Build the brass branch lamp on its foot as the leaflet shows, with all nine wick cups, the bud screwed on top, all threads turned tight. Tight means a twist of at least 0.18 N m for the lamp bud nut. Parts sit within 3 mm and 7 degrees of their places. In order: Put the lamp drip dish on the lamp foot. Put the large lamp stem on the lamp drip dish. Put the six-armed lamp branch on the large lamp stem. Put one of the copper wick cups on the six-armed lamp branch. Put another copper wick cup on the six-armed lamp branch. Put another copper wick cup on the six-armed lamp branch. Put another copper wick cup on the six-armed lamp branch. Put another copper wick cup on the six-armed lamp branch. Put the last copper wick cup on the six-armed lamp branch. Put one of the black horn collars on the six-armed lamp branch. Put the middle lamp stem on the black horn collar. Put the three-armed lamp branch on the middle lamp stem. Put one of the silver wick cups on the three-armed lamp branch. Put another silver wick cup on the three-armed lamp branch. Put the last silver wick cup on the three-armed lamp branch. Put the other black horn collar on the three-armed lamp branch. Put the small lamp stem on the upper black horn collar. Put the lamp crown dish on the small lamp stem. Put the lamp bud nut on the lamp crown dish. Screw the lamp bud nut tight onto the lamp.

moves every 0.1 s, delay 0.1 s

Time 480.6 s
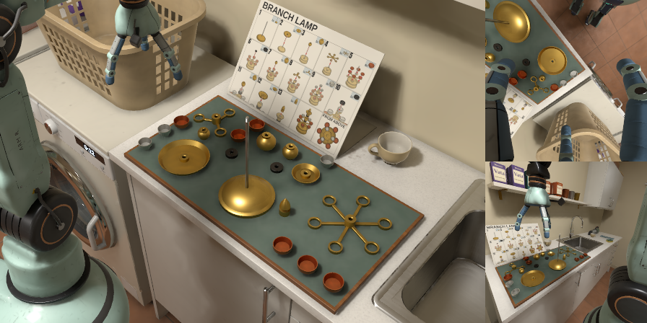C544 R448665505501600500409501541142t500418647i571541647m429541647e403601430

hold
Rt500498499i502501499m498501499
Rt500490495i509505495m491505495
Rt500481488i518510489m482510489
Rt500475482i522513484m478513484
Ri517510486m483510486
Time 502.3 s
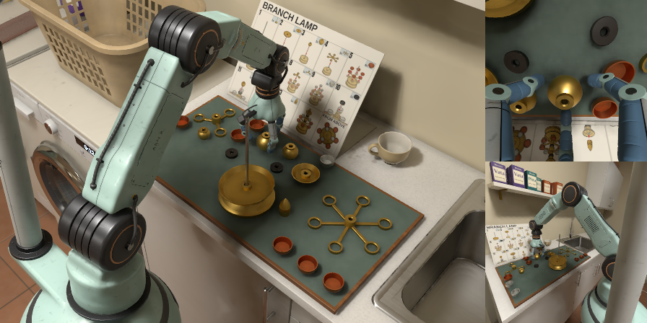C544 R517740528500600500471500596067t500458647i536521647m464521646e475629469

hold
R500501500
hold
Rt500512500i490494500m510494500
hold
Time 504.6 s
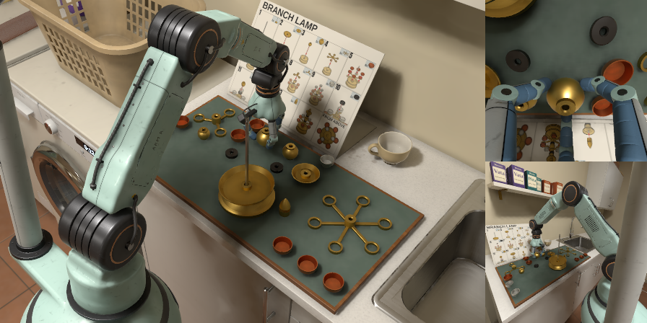C544 R517734527500600500471500596045t500469646i526515646m473516646e474625466

R494454479500501500500
R492455475
R492455474
R492454473
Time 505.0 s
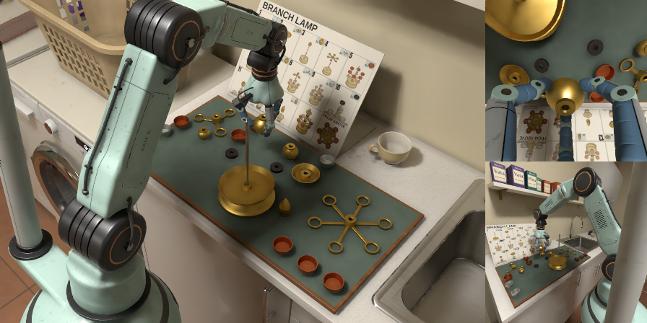C544 R514716518500600501472500596045t500469646i525515646m472516646e468617457

R492455473
R492455473
R492455474
R492455475
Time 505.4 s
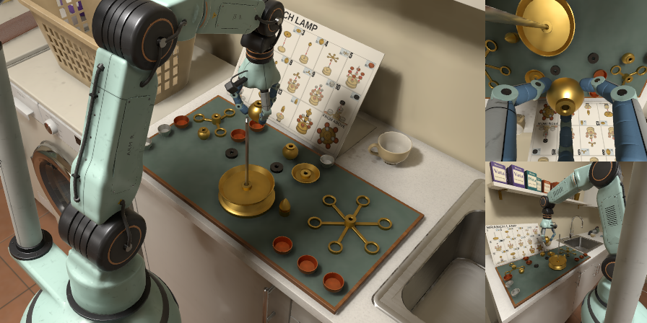C544 R510696506501600501472500596045t500469646i525515646m472516646e459608443

R492456474
R491456472
R491460471
R491466470
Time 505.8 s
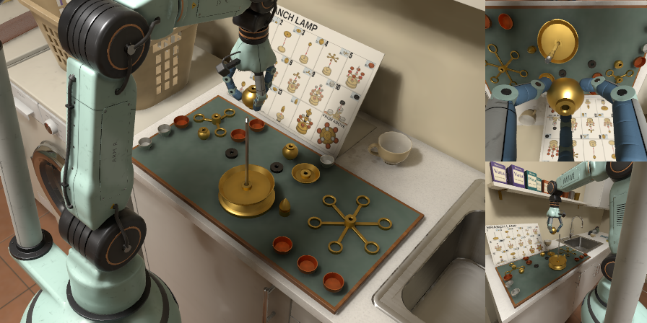C544 R506676493500600500472500596045t500469646i525515646m472516646e448603428

R492478474
R494490481
R497497490
hold
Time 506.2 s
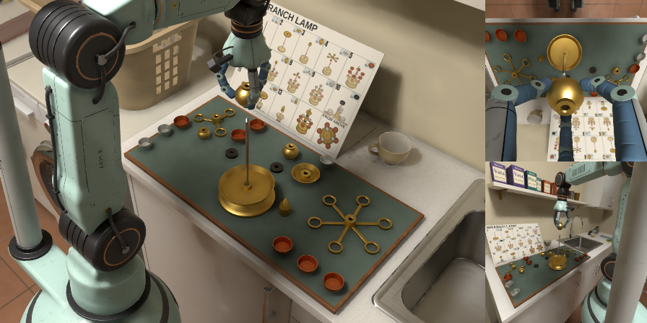C544 R503670484500600500472500596045t500469646i525515646m472516646e443601422

Ri490492496
hold
R500500499
R499505499
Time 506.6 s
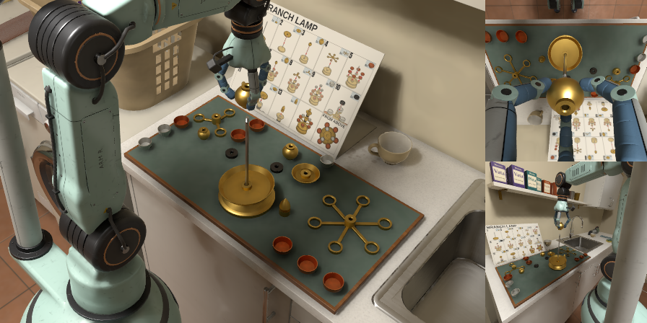C544 R503670484500600500472500596045t500469646i526515646m472516646e442601422

R498510499501501499500
R498514498502500499500
R498514498502500499500
R499511498
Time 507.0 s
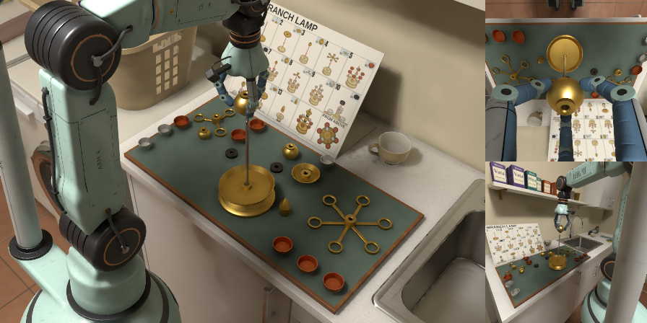C544 R503675483501600502472499596045t500469646i526514646m472516646e441601421

R500508499501500500500
R500507500
R500506500
hold
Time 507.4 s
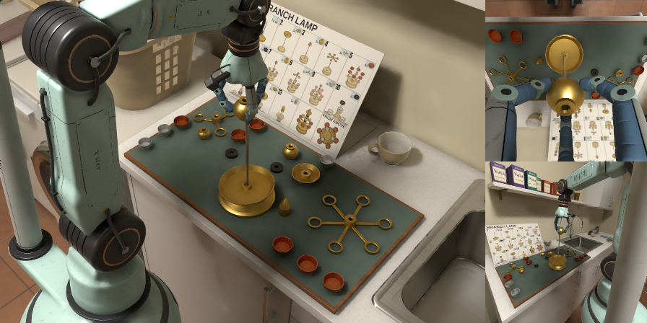C544 R502678483502600503472497596045t500469646i526514646m473515646e441601420

hold
hold
R501500501
R501494501499500501500
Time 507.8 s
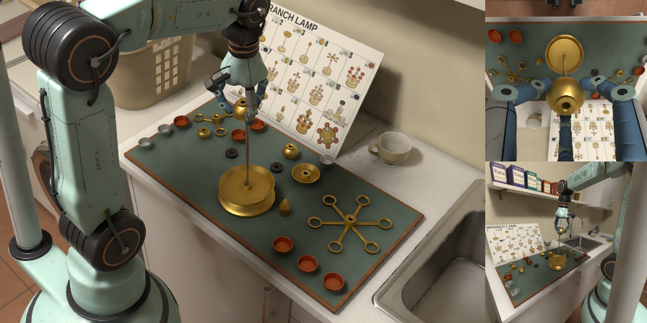C544 R503679483502600503472498596045t500469646i526514646m473514646e441601420

R502491502498500503500
R504492503497500505500
R504495503498500504500
hold
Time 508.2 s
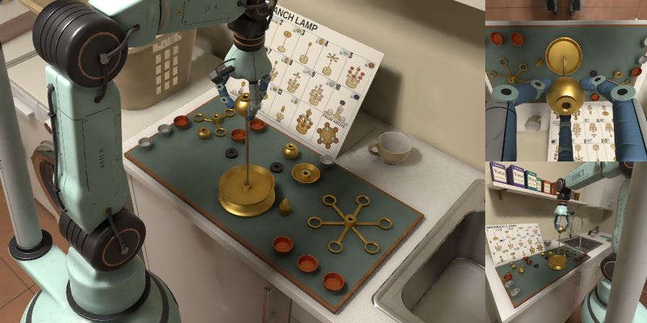C544 R504676484496600500473499596045t500469646i526515646m473514646e444602424

hold
hold
hold
Rm513493495
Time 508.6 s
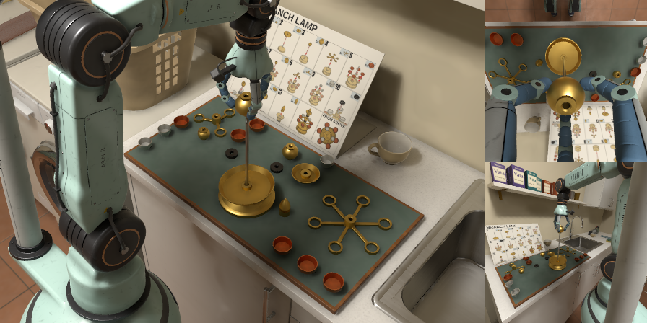C544 R504676484496600500473499596045t500469646i526515646m473514646e444602424

R500501500498500502500
R500504500495500505500
R501506501494500505500
R501506501
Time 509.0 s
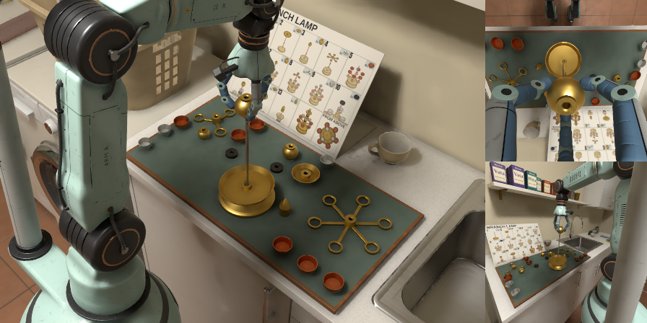C544 R504677484491600495473502596045t500469646i527515646m473515646e447602426

R500505500
R499504499
R500504500
hold
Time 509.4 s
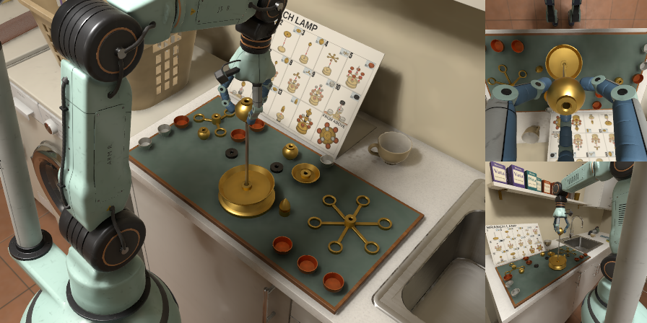C544 R504680484490599493472504596045t500469646i527514646m473515646e449603428

hold
hold
R499505500499500496500
R499511500498500492500
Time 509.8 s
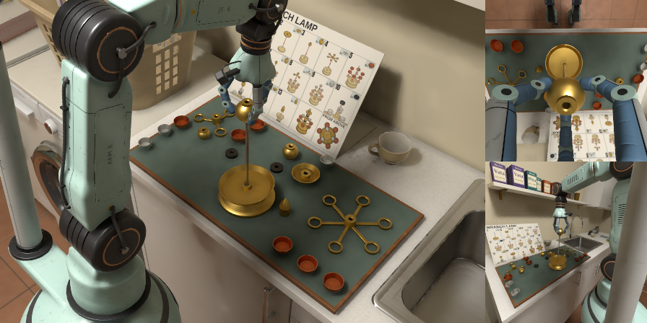C544 R504680484491599493473504596045t500469646i527514646m473515646e449603428

R498514500498500489500
R499515500497500488500
R499516500497500488500
R499517501497500488500
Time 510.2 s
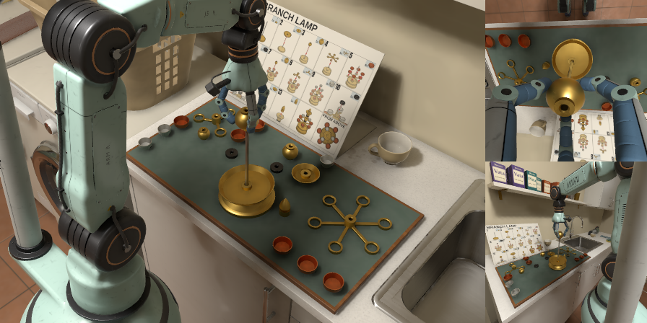C544 R504688484509599488474514596045t500469646i526515646m474515646e446602426

R498517500497500488500
R498516500497500488500
R498517500498500489500i492493497
R499518499498500491500
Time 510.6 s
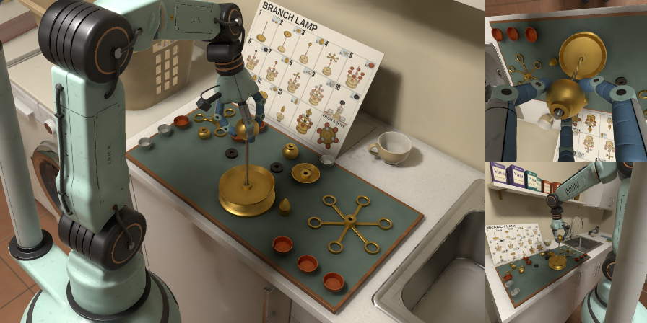C544 R504694484525596484477521595043t500469646i524513645m474515646e445602425

R499523499
R499530500m511490495
R499536499
R499539499
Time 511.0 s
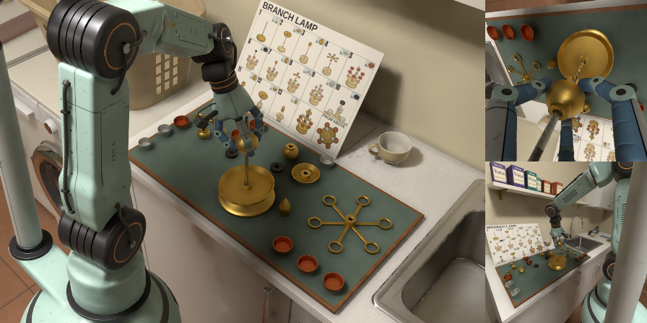C544 R504708484530594483478524595042t500470646i524513645m475515646e448603431

R499541499
R500546497i490497496m510495496
R499537496
R499527497
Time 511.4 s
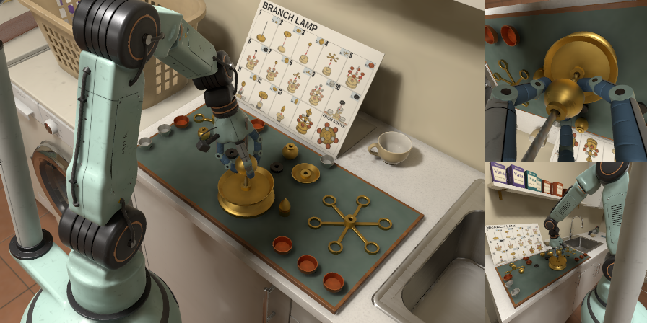C544 R504725485530593481478527594040t500469646i523512645m477514645e454606441

R499518497
R499512497t500509498i493496498m507495498
Rt500503499i498498499m502498499
Rt500499500i501500500m499500500
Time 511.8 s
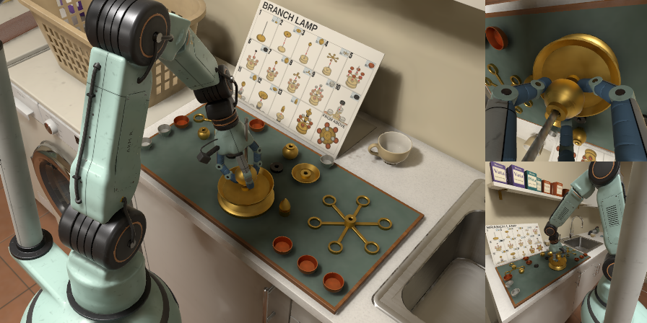C544 R504731485530593480478527594040t500469646i523513645m477514645e456608445

Rt500497500i503501500m497502500
Rt500495500i504503500m496503500
Rt500490499i511507500m489506500
Rt500491500i512508500m490505501
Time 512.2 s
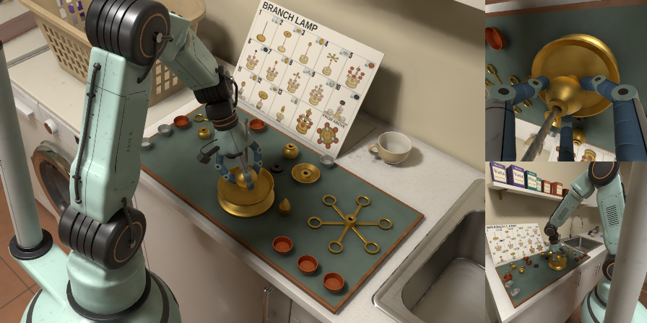C544 R504731485530594481478526594049t500464647i528515646m473516645e456608445

Rt500496500i508506501
Ri503502501
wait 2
R500500497
R500499497
R500498497
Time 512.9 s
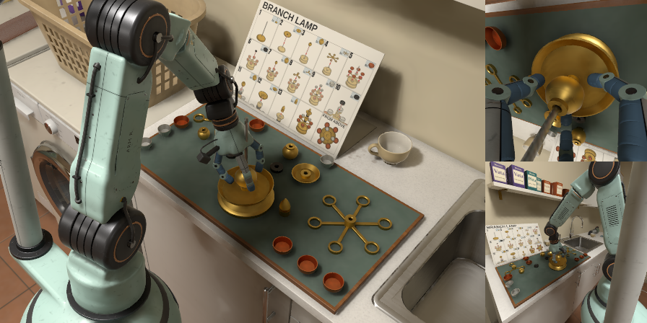C544 R504730485530594481478526594067t500458646i536521647m465521646e456608444

R500498497
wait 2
R494489500
R487478504503501499500t500506500i495498500m504498500
R482469513504503500500t500510500
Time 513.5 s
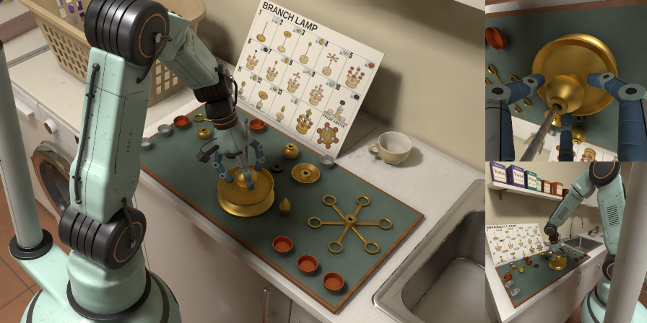C544 R503729485530594481478526594067t500458646i536521647m465521646e455607443

R480465525505506503500t500505500i495498500m504498500
R482467535506509505500t500505500i495497500m504497500
R489473539507511506500i495497500m504497500
R508493534508513507500m504497500
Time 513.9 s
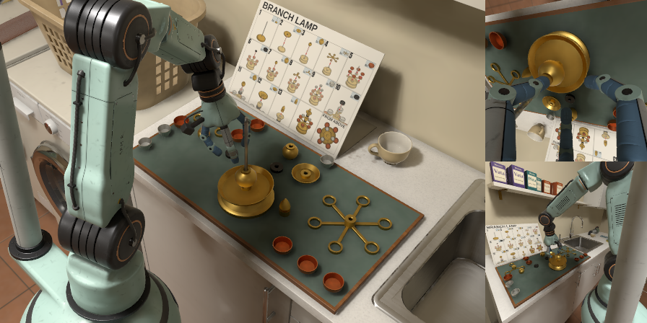C544 R495714495526596486485519597055t500466647i531518647m469518646e450605438

R528514526508513507500t500503499i496498499m503498499
R540527516507512507500t500507498i492495497m508496498
R543533508506512507500t500500501i500499500m501500500
R543535503506513507500t500498501i502501501
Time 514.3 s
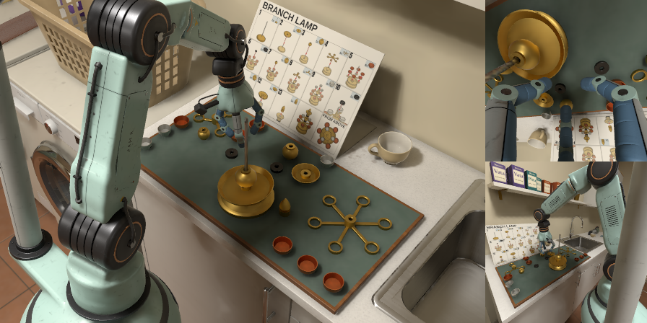C544 R503718507513599492503507600044t500470646i526515646m473515646e458610448

R541533502506512507500
R533527502505510505500
R524520501503507504500
R512510500
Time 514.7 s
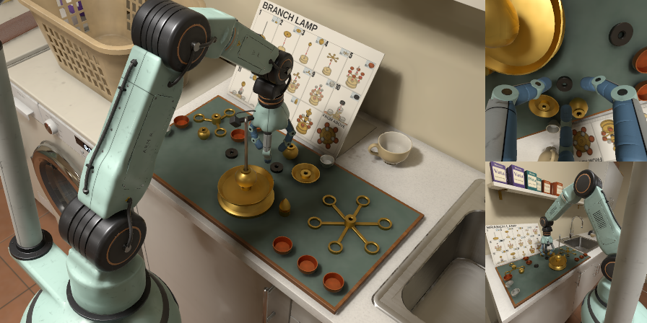C544 R521733508501600499522501598046t500468647i527516647m473516646e474620457

R504503500
hold
hold
R499507500
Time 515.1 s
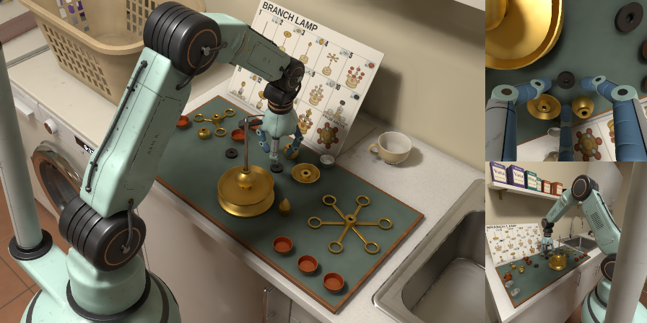C544 R524734508500600500523500597047t500468647i527516647m473516646e475621457

R499515500
R499519500
R500520500
R500516500
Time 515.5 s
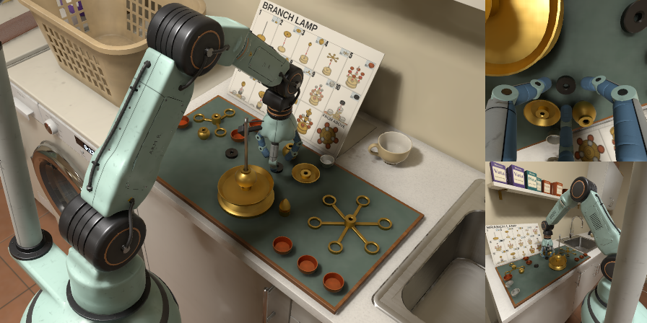C544 R523740508500600500523500597047t500468647i527516647m473516646e477622459

R500510500
R500505500
hold
R500501500500501500500
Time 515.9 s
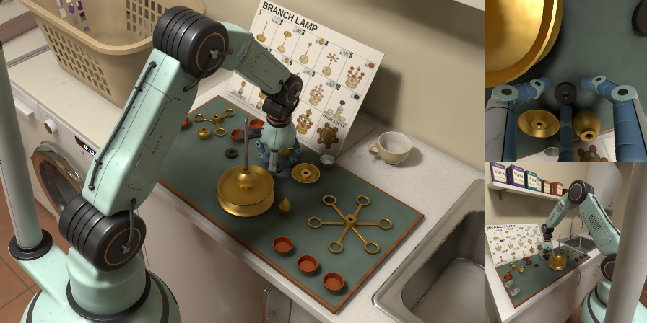C544 R523744509500600500523500597047t500468647i527516647m473516646e478624461

Rt500506500i495497500m504497501
Rt500512500i490494500m509494500
Rt500512500i489494500m510494500
Rt500502499i498499499m503498499
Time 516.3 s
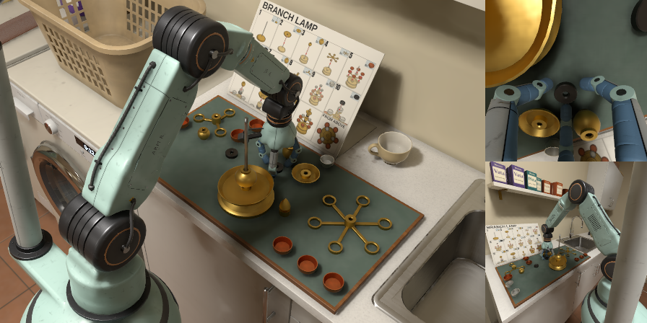C544 R523744509500600500523500597040t500473647i524514647m474515647e478624461

Rt500504498i494497497m509495497
Rt500505497i493496496m510494496
hold
Ri494497498
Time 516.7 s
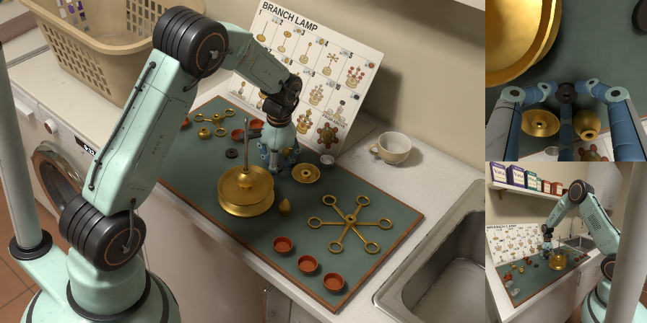C544 R523744509500600500523500597029t500479646i519511646m478513646e478624461

Rt500504499
hold
hold
R499498500
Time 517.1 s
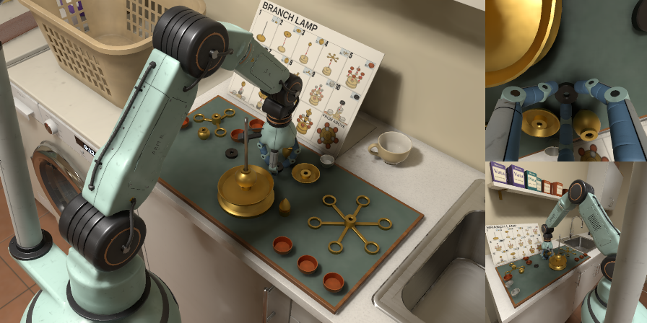C544 R523744509500600500523500597029t500479646i519511646m478513646e478624461

R499494500
R499487501
R496482502
R485485506
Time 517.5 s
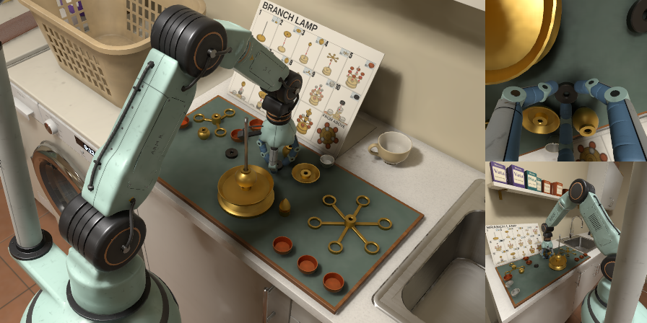C544 R523742509500600500523500597029t500479646i519511646m479512646e477623460

R476491512
R476496524
R482498533
R495502535
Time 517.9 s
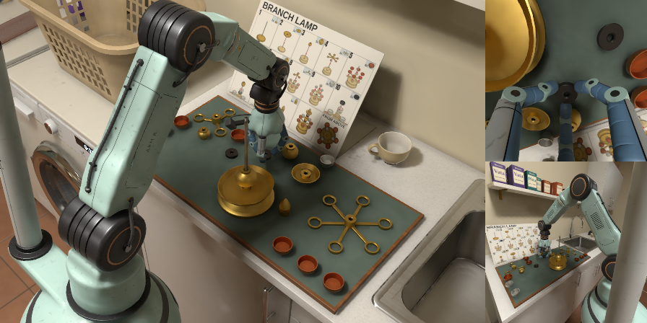C544 R515737515500600500524500597029t500479646i519511646m479512646e472621460

R506506531
R507513519
R503517508
R501514502
